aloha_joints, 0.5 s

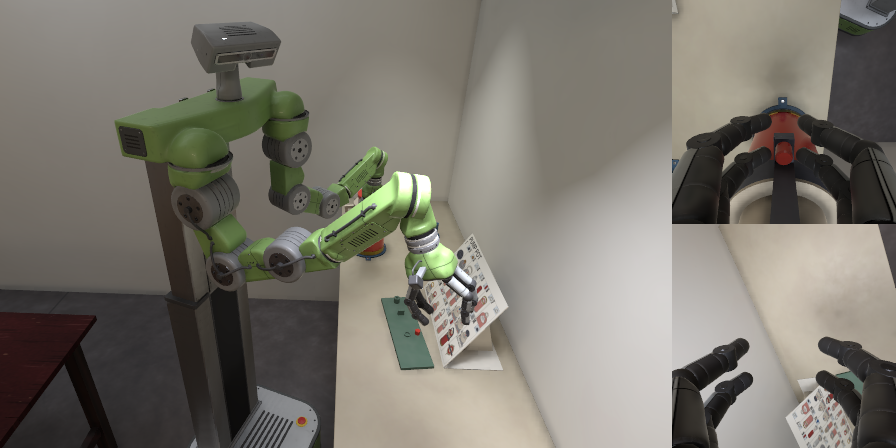R joints 3 21 82 33 122 146 -57, 639 -223 527, 40 -2 -91, -91 7 -41, 64, tips 19 -40 146, 18 40 146, -18 40 146, -18 -40 146. L joints 69 1 50 61 120 146 70, 241 624 234, -1 1 -100, -95 -31 1, 24, tips 18 20 147, 18 -20 147, -18 -20 147, -18 20 146. Torso joints 824. Base. Camera 664 -906 1086, -31 81 -49, 93 37 2
[1.206, 0.023, 0.867, 1.070, 2.102, 2.554, 1.223, 0.19, 0.018, 0.020, 0.147, 0.018, -0.020, 0.147, -0.018, -0.020, 0.147, -0.018, 0.020, 0.146, 0.050, 0.365, 1.423, 0.581, 2.130, 2.542, -0.993, 0.51, 0.019, -0.040, 0.146, 0.018, 0.040, 0.146, -0.018, 0.040, 0.146, -0.018, -0.040, 0.146, 0.824, 0.000, 0.000, 0.000]

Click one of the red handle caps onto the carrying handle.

[1.206, 0.007, 0.937, 1.043, 2.049, 2.618, 1.171, 0.19, 0.018, 0.020, 0.147, 0.018, -0.020, 0.147, -0.018, -0.020, 0.147, -0.018, 0.020, 0.146, 0.050, 0.365, 1.422, 0.581, 2.130, 2.542, -0.993, 0.51, 0.019, -0.040, 0.146, 0.018, 0.040, 0.146, -0.018, 0.040, 0.146, -0.018, -0.041, 0.146, 0.824, 0.000, 0.000, 0.000]
